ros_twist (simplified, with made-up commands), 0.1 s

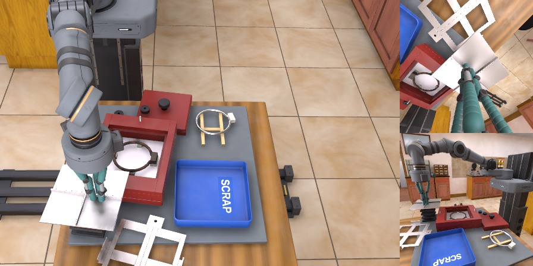R 714 76 999, 0 0 -100, 99 -15 0, 8. Base. Camera 1354 246 1895, -68 6 -73, 4 100 5

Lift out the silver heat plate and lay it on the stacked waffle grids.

twist: {linear: {x: 0.002, y: 0.000, z: -0.048}, angular: {x: 0.00, y: 0.00, z: 0.00}}
gripper: {position: 0.000}
cmd_vel: {linear: {x: 0.000, y: 0.000}, angular: {z: 0.00}}
